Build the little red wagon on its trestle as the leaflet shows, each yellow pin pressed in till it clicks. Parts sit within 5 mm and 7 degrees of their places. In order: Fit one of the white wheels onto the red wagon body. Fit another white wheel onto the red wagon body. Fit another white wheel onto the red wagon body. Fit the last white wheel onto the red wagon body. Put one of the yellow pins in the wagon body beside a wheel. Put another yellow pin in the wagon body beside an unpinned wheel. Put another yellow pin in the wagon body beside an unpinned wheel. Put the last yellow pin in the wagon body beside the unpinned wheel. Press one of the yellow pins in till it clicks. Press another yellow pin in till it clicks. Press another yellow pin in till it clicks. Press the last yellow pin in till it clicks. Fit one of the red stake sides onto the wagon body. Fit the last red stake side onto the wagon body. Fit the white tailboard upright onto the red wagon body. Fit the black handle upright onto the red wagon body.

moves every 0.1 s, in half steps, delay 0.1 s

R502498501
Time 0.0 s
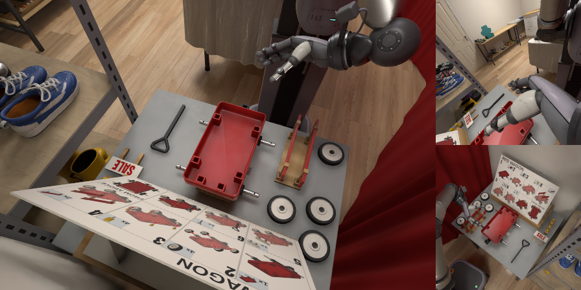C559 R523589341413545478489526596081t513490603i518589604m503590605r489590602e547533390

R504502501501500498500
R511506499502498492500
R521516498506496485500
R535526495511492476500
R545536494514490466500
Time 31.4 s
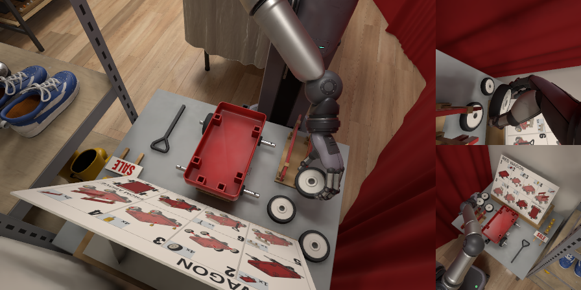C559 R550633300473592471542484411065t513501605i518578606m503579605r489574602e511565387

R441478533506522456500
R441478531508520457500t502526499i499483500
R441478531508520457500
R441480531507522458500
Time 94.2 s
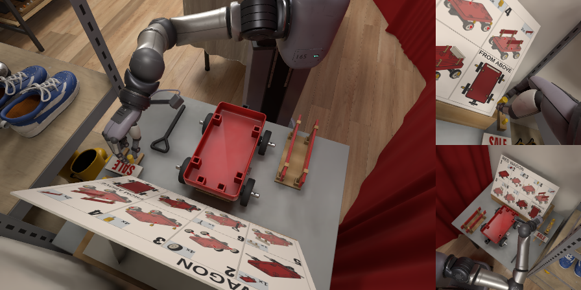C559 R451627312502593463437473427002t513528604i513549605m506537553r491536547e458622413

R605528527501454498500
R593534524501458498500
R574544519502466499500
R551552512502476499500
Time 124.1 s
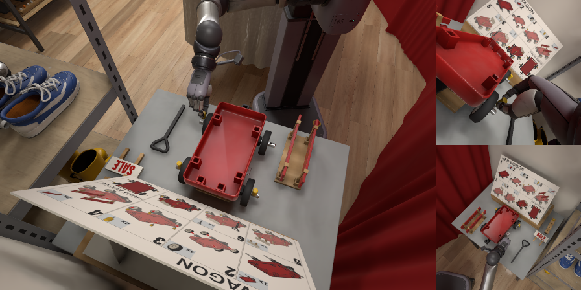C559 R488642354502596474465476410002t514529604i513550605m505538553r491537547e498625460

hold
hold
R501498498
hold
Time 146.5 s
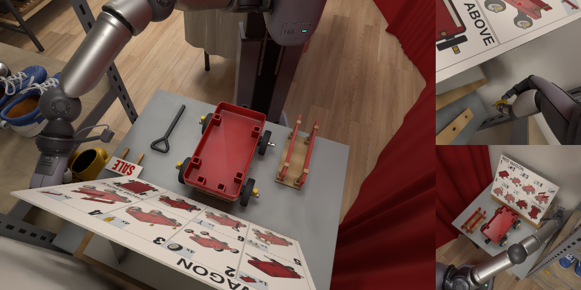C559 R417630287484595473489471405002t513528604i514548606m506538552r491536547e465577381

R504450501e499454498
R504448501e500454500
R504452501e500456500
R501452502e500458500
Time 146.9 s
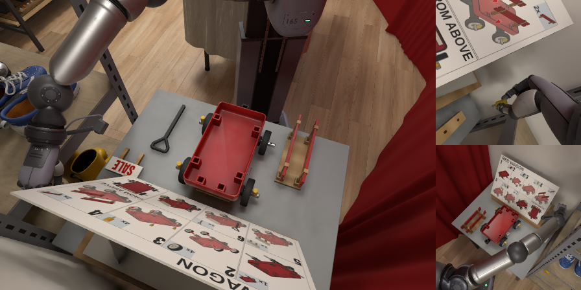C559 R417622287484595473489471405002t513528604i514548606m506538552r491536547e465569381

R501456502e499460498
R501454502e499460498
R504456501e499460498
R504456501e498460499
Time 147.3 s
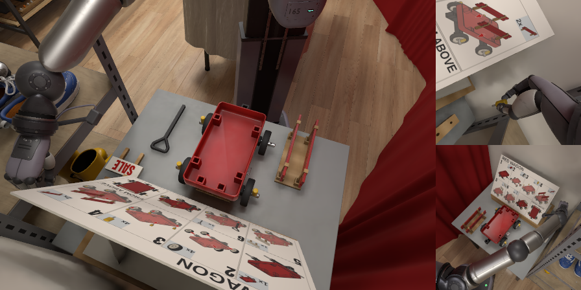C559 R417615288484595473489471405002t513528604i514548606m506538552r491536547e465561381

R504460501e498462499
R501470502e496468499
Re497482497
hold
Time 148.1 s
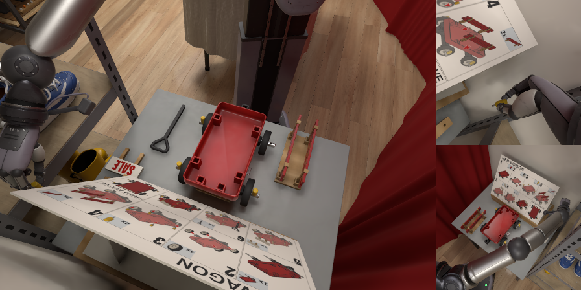C559 R417608287484595473489471405002t513528604i514548606m506538552r491536547e465553381

B487516500
B477529501
B469538501
B467541501
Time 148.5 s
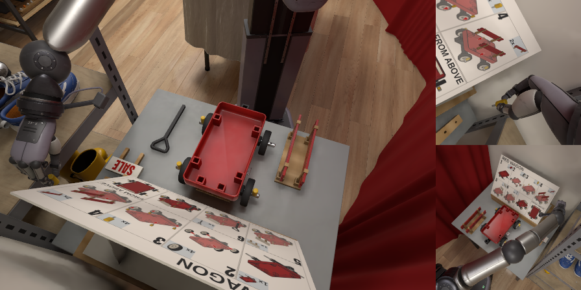C559 R424609294484595473489471405002t513528604i514548606m506538552r491536547e471553387

B469538500
B476530500
B485518500
hold
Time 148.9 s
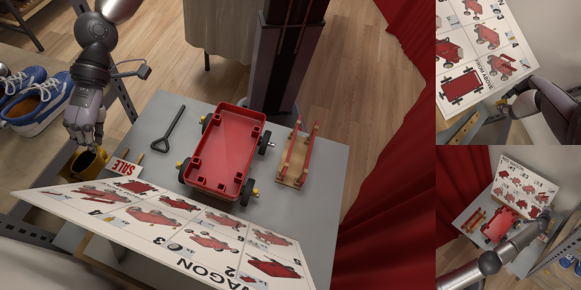C559 R440607308484595473489471405002t513528604i514548606m506538552r491536547e486554400

hold
hold
hold
hold
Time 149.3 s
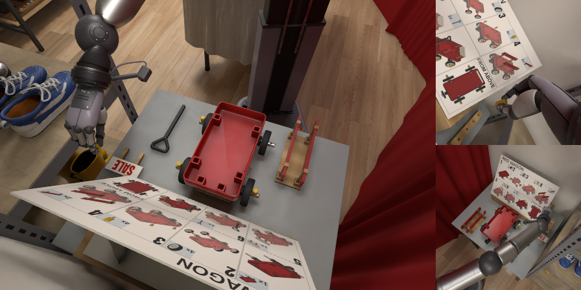C559 R439609307484595473489471405002t513528604i514548606m506538552r491536547e487554402

hold
hold
hold
hold
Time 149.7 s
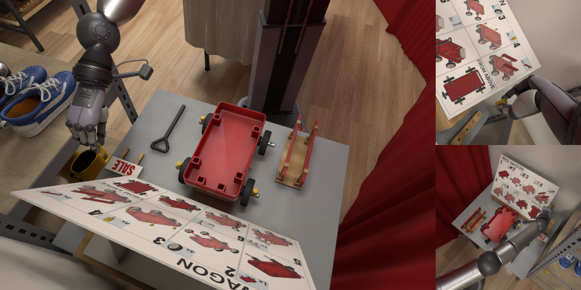C559 R440608308484595473489471405002t513528604i514548606m506538552r491536547e487553402

hold
hold
R506498500
R517498492t503511497
R536498481
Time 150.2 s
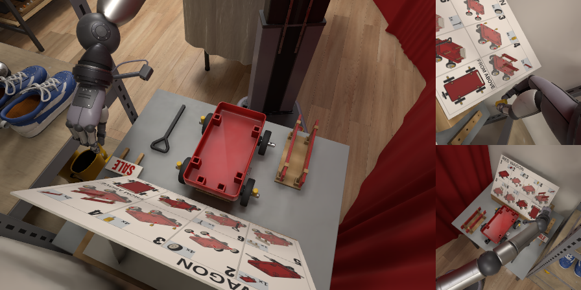C559 R440608308484595473489471405002t513528604i514548606m506538552r491536547e488553402

R559496469
R580496458502502501500
R600496453
R615498453502504501500e570458457
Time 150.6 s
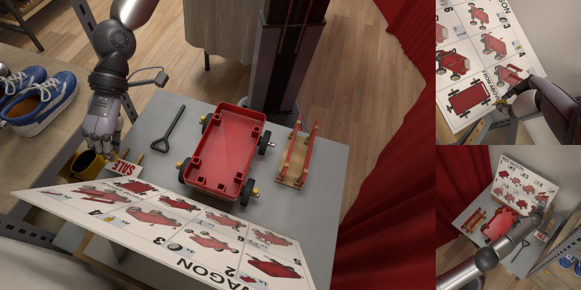C559 R448608303484595473489471405003t515528604i514548606m506538552r491536547e491551399

R629498455502504501500t500512496e583454457
R639500464501506502500e597452457
R651504474501508502500e611452460
R657508488502510501500e621452468
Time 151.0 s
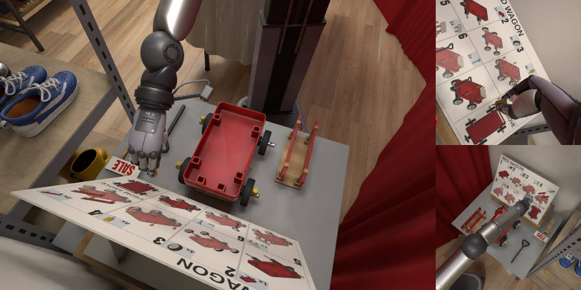C559 R471608295483595475487472405002t514528604i514548606m506538552r491536547e504543392

R660510501502510501500e622452478
R661514520504512501500e608454493
R658520538504514501500e570456509
R648526558504514501500e521460522
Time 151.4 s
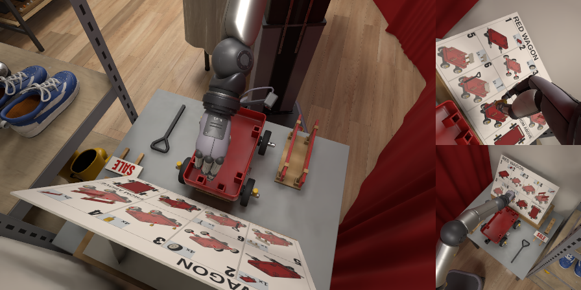C559 R498610295481595477481473406002t514528604i514548606m506538552r491536547e524535388

R636530578506514502500e484468527
R625530593504514501500e468476526
R614528605504514501500e468482524
R597524612502512501500e474486520
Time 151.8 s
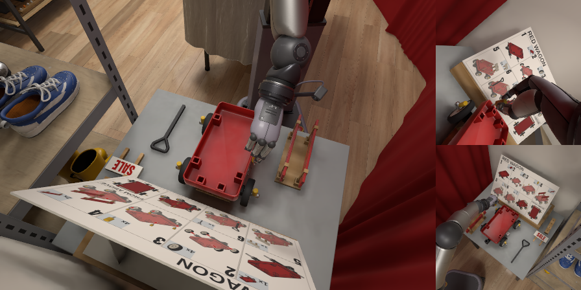C559 R521616308478596481473475407002t514528604i514548606m506538552r491536547e525529391

R575520610502510501500e478488519
R554516604502508501500e483488516
R535514591502506499500t499511496e487490515
R523510575502506499500e490490512
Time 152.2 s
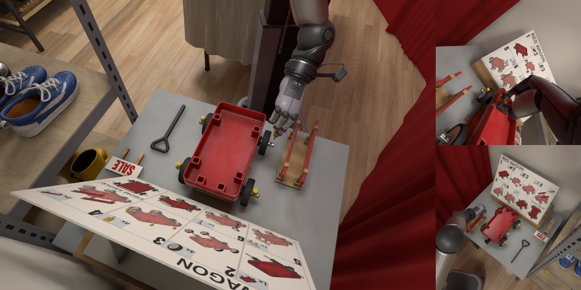C559 R533620326476596483468476408002t514528604i514548606m506538552r491536547e521527395

R515506556e493492510
R509502536
R505500520
hold
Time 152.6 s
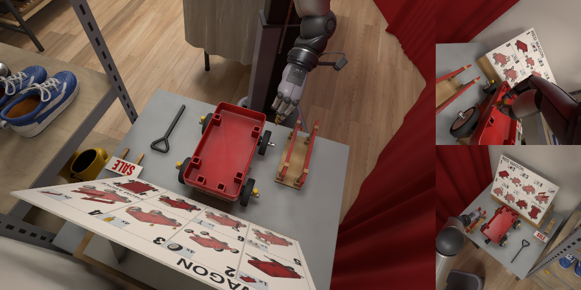C559 R535621335477596484466477409002t513528604i514548606m506538552r491536547e519525397

hold
hold
hold
hold
R502510501
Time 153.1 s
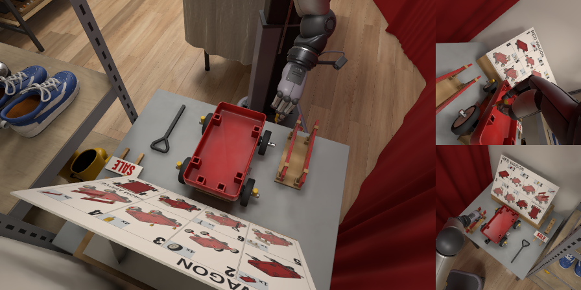C559 R535621335477596485465477409002t512528604i514548606m506538552r491536547e519525397

R502524501t502508498i501492497
R502546501t501505499i500495499m500500501
R502562499499500502500m500499502r500500501
R502574501m500499503r500499502
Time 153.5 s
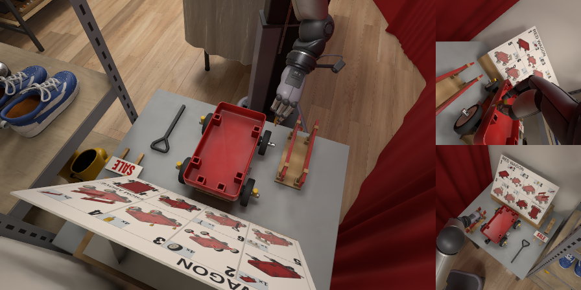C559 R535624335477596485465477409003t513527604i514548606m506538553r491536547e520527395

R502574501i501494498
R501566502
R501552502
R501538502t501507498
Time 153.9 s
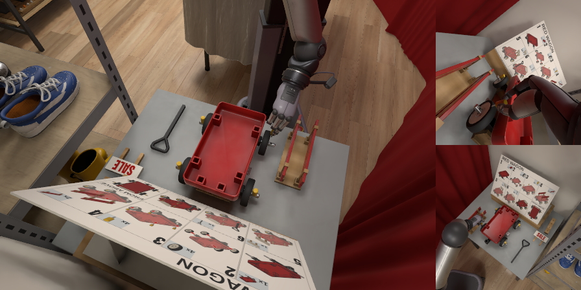C559 R535637335476596485465477409003t513527604i513548606m506537555r491535549e522536387

R502524501i501494498
Rt501507498i501493498
Rt501507498i501492497m500500499r500501499
Rt501505499i501494498
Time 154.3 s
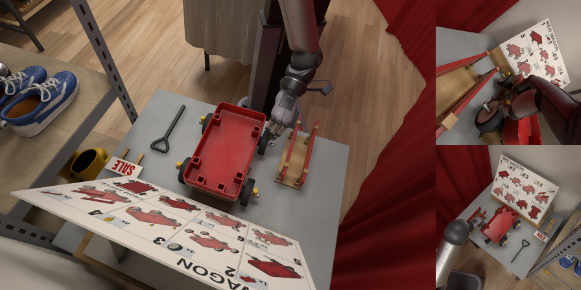C559 R535642335476596485466477409000t513529604i513547606m506537555r491535549e523540385

Rt499501500
Ri500499500m500500501r500500501
Rt499499501i500501501m499499508r500498507
Rt499501501i500499501
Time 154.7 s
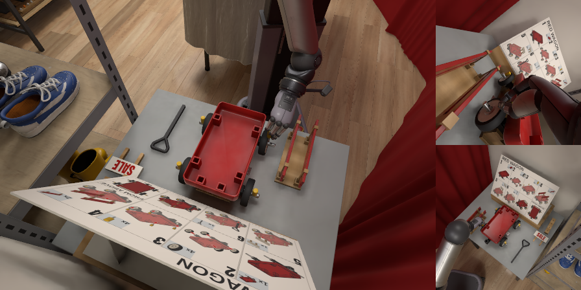C559 R535642335476596485466477409000t513532603i514543604m506537555r491536549e523540385

Rt499502501
Rt500504501
Rt500502499i500497499
Rt500505498i501493498m500500498r500500498
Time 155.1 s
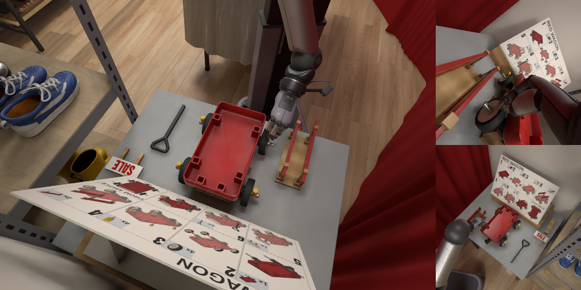C559 R535642335476596485466477409000t513532605i514543606m505536562r491534555e523540385

R499500502t500504498i501495498m501500497
Rt500506498i501494498r500500497
R499500502m500500497
Rr500500498
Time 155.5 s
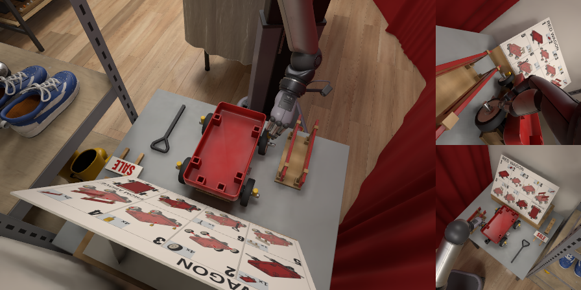C559 R535642335476596485466477409000t513533604i514542605m506536560r491534553e523540385

Rm500500498r500501498
Rm500501498
hold
Rt500507498i501493498r500500499
Rt500506498i501495498
Rt500500499i500502500m500500502r500499502
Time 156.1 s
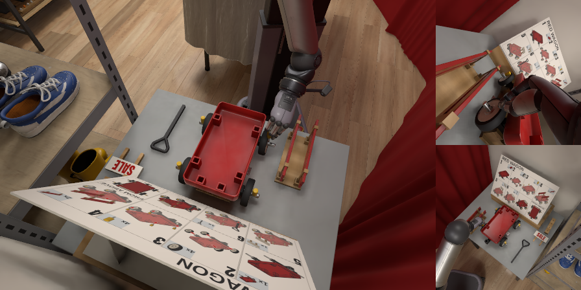C559 R535642335476596485466477409000t513533604i514541605m505537556r491535550e523540385

Rt500494500i499510501m500500505r500499505
Rt500491500i499513500m500499506
Ri499512500r500500503
Rt500496500i499507500
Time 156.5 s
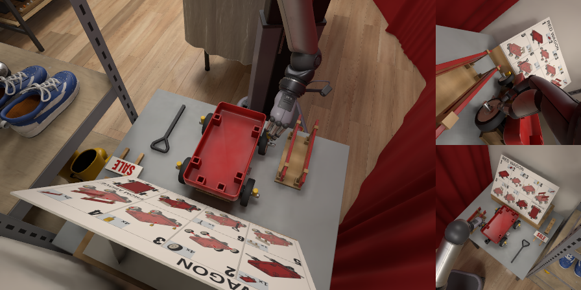C559 R535642335476596485465477409002t513528604i514549605m505537561r491534554e523540385

R502498501i499502500
hold
hold
R499498502
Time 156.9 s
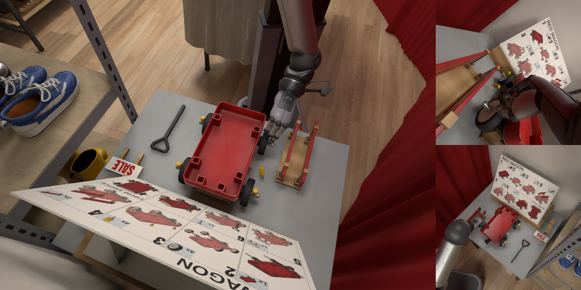C559 R535642335476596485466477409009t513524604i513555605m505536563r491534555e523540385

R497498503
R495496503
R495494503
R493492504
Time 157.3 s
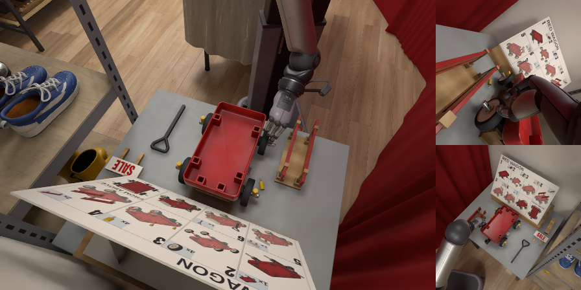C559 R534642335476596485466477409009t513524604i513555605m505536563r491534555e522540385

R495490505
R497490503
hold
hold
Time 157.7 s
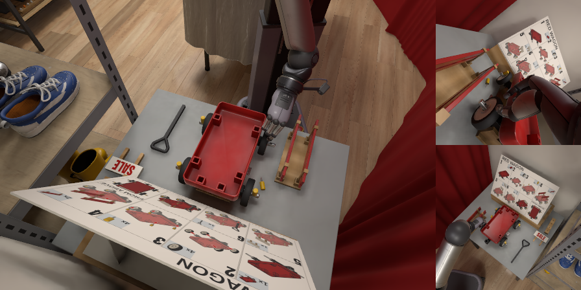C559 R533641336476596485466477409009t513524604i513555605m505536563r491534555e521539386

hold
hold
hold
hold
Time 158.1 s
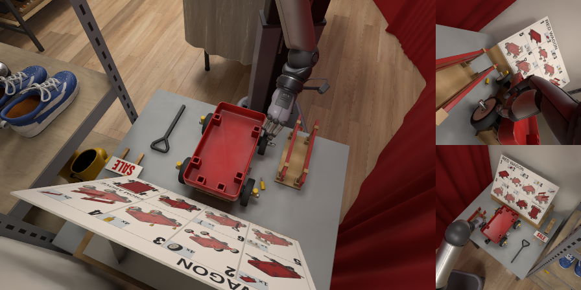C559 R533641336476596485465477409009t513524604i513555605m505536563r491534555e521539386

hold
R504490501t500499500
R504480499
R506464500e493478517
R508452500e492470523
